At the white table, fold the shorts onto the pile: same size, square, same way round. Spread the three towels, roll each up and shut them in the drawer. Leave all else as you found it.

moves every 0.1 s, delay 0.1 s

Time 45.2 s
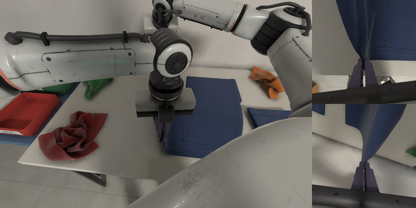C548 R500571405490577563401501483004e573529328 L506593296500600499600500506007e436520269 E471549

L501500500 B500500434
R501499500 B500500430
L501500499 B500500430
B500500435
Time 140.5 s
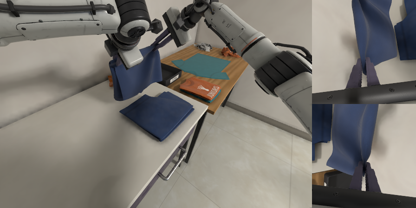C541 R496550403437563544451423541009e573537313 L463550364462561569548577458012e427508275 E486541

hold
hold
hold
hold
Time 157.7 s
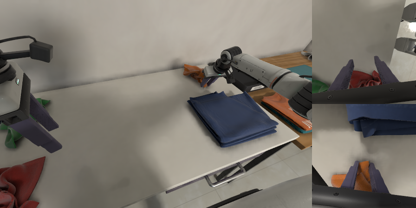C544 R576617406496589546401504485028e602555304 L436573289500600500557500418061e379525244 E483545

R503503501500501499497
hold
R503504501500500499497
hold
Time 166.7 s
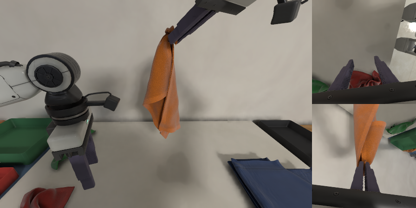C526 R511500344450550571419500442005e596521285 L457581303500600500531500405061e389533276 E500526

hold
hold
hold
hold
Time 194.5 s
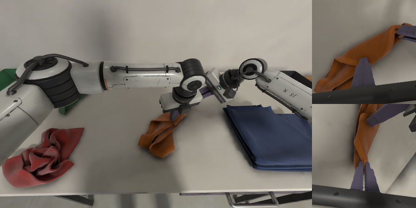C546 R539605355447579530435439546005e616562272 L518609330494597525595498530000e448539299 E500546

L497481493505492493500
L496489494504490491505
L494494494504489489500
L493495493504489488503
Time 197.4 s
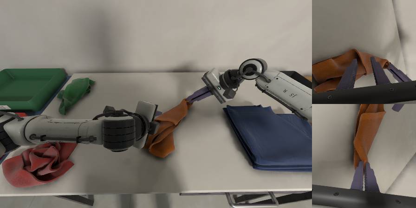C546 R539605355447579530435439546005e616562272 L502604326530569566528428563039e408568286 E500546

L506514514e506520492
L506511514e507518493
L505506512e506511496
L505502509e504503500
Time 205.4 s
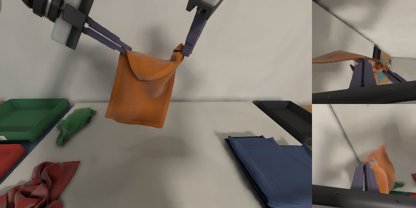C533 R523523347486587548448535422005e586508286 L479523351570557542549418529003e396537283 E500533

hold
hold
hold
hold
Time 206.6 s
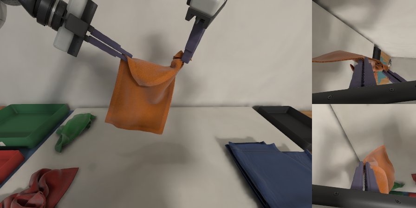C531 R523523347486587548448535422005e586509285 L479523351570557542549418529003e396537283 E500532

hold
hold
hold
hold
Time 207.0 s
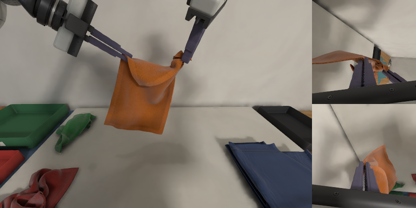C531 R523523347486587548448535422005e586509285 L479523351570557542549418529003e396537283 E500532

hold
hold
hold
hold
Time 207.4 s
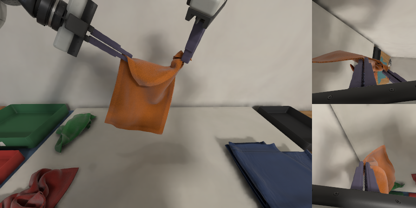C531 R523523347486587548448535422005e586509285 L479523351570557542549418529003e396537283 E500532

hold
R505501492499499499500e507496495 L505504491497499498500
R510503483498497499500e516494490 L511509480493498495500
R515504474497496498500e522495487 L516512470489498493500
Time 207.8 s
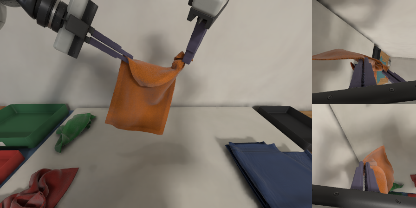C532 R524524345486587547449535421005e587508284 L481525348571557541547418533003e395538282 E500532

R518506469496496498500e524495484 L519514465486498493500
R519506468496496497500e524495482 L520516463485497492500e491509493
R519506467495496497500e523494481 L519516463485497492500
R517506467495495498500e521497483 L518515464485498492500
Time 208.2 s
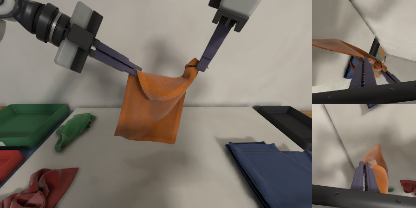C531 R532526332487590543455533417005e597506278 L489531333576556533536422551003e392542280 E500532

R517507468495495498500e520501485 L518515464485498492500
R517507468495496497500e519499483 L518515465485497492500
R516506467496496497500e518498482 L517514464485497492500
R515506467496495498500e517502484 L516514464485497492500
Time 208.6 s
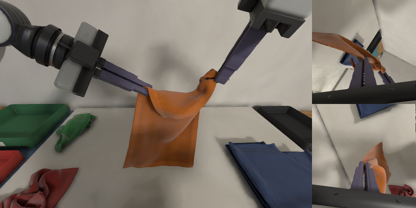C531 R539529318487592536462529412005e607505270 L497537318581553524524431568003e388547277 E500532

R516507467495495498500 L515514466484497493500
R516507468495495498500 L515513467483497495500
R514507468495495499500 L515513466483496496500
R514507467495495499500 L514513466482496497500
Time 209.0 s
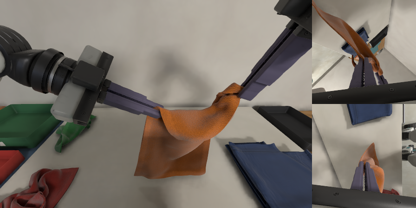C531 R547533302487595529470524408005e616508262 L505544301585550516513450586003e386551274 E500532

R514507467495495499500 L513513467482496497500
R514508467495495499500 L513512467482496497500
R513508468496495499500 L513512469482496497500
R510506475497496499500e510505487 L510509475486497498500
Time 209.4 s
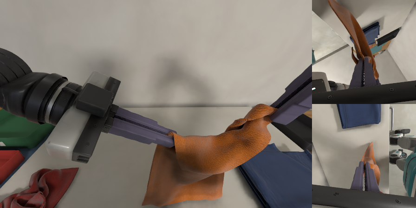C531 R552536289487596523476519405005e621511258 L510549288587549509507471595003e386552274 E500532

R507504482497497499500e507503490 L508507479490499499500e493481495
R505503484497498500500e505503492 L506506483491499499500e484453486
R505504484497498500500 L505505486491498498500e483439478
R506504484498497500500 L504504486491497498500e489444478
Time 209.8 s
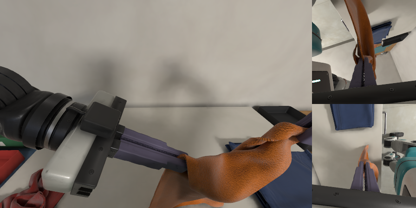C531 R556538280486597518481515403005e625514252 L514553279588548503503488599003e381536269 E500532

R506504484498497499500 L504504487492497498500e497456483
R504502489 L503504491494498499500e500473490
Le501488496
R500500500
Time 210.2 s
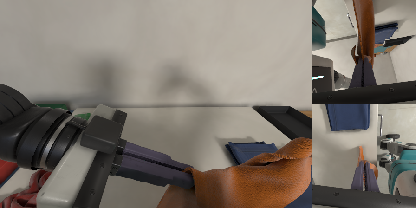C531 R558539275487598516483514402005e627515250 L515554275589546502499497600003e380524265 E500532

hold
hold
hold
hold
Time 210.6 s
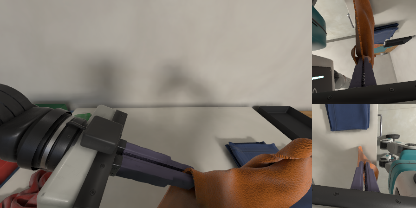C531 R558539276487598516483514402005e627515250 L515554275588547502500496600003e380523264 E500532

hold
hold
hold
hold
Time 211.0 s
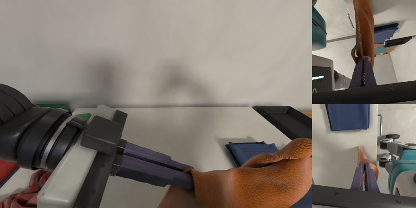C531 R558539276487598516483514402005e627515250 L515554275588547502500496600003e380523264 E500532

R500506505500498500500 L499507505496498500500e501497499
R500514510500496500500 L499514511492495501500e502492499
R500520515500495500500 L499520516488493501500e505489500
R500523518500495500500 L499524518486491501500e507488502
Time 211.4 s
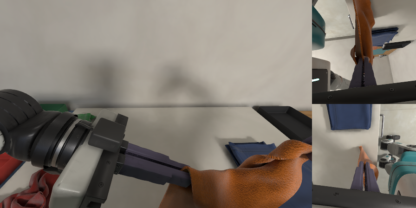C531 R558543278486598515487514402005e628517251 L515558278588547502495504600003e381522264 E500532

R499525520501494499500 L499525520485490502500e508489505
R499525520501494499500 L499525519485490502500e510491507
R500524520501494499500 L499523520486490502500e510493507
R500524521501494500500 L500521519486490501500e510494508
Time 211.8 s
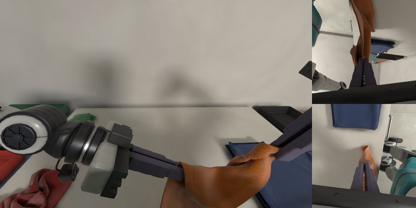C531 R557554287486598515496514401005e628522253 L514569286587550504481526595003e384518266 E500532

R500523521502493500500 L500520519487490501500e510495509
R500523522502493499500 L499521520487490501500e511495509
R499523522502494499500 L499520519487490501500
R499523522502494500500 L499519520488490501500
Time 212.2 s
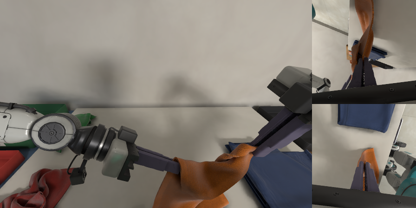C531 R557564296486598515506516401005e629526255 L514578295585552506467544584003e388516270 E500532

R500522522503493500500 L500518519488490501500
R500522523503493499500 L500518519487490501500
R499522523502493499500 L500517519487489501500
R499522523502493499500 L499517519487489501500
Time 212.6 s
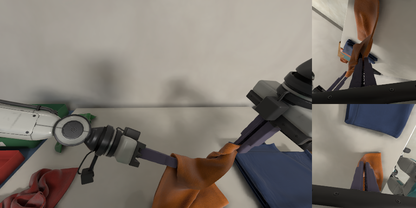C531 R557574306485598516516519403005e628530257 L514586303584554508456559568003e392518275 E500532

R500521522502494500500 L500517518487490501500
R500522522502494500500 L500517517487490501500
R500522523502493499500 L499517517488490501500
R500522523502493499500 L499516517490491501500
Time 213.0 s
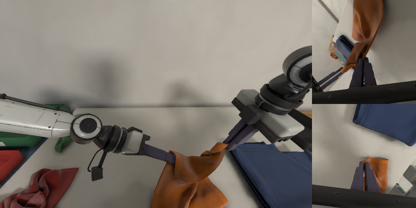C531 R557585317484597517527521406005e626535262 L514594312581557511445570545003e398519280 E500532

R499522523502493499500 L499513513493493500500
R500521521502493499500e495504508 L499506507496496500500
R500512512 L500501502
R500503504
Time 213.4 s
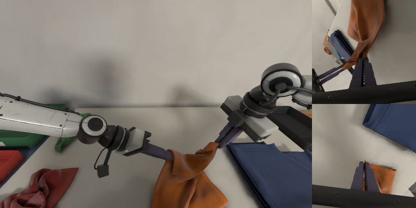C532 R556593325484597517535522409005e625537265 L513597316581558512442573536003e400520281 E500532

hold
hold
hold
L500500500 E499502
E494517
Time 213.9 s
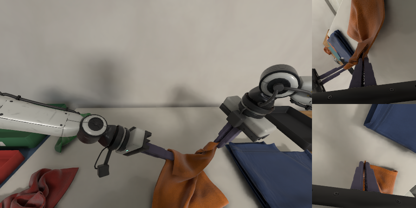C531 R556593326484597518535523409005e624537266 L514597316580558512442573536003e400519282 E500532

E485540
E478559
E478559
hold
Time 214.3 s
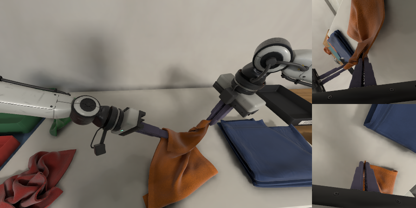C541 R550589330483597517540522411005e622533274 L508593317580558517440573533003e397515277 E496541

hold
hold
hold
hold
hold
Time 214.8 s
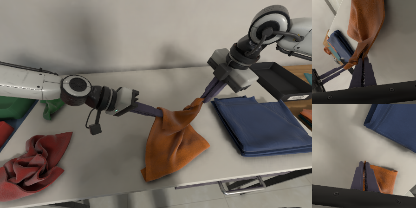C547 R546586333482597516543522413005e620531279 L505591318579558519439573531003e395513274 E494547

hold
R500504506 L498503505501500500500
R499509512500501500500 L497507510502501501500
R499514518500502501500 L496510515502501501500
R500516522501502501500 L496511518502501502500
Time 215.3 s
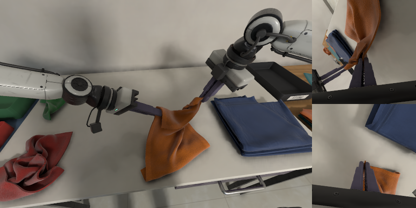C547 R546589336482597516542522412005e619531280 L504593321579558520439572533003e395515274 E494547

R500517523501502501500 L496513518502501502500
R499517523501502500500 L496513519503501502500
R499517524501502500500 L495513518503501502500
R499516523500503501500 L495512519503500502500
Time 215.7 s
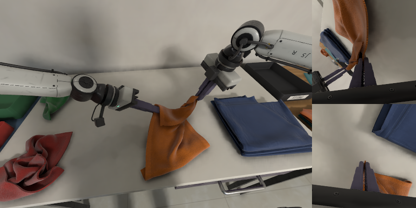C547 R546596346482597517539523411005e615534284 L502598329577560520437569537003e397520277 E494547

R500516523500503501500 L495512519503500502500
R500516522501502501500 L495511518503501502500
R499514519501502501500 L496510515503501502500
R500510513 L497507511
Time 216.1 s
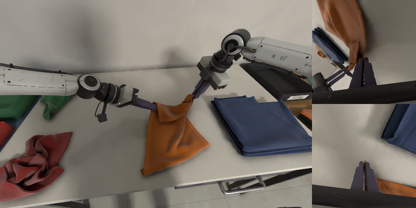C547 R546603356481597517536523410005e611537289 L500603337576561522436565540003e398525280 E494547

R500505507 L499503505
hold
hold
hold
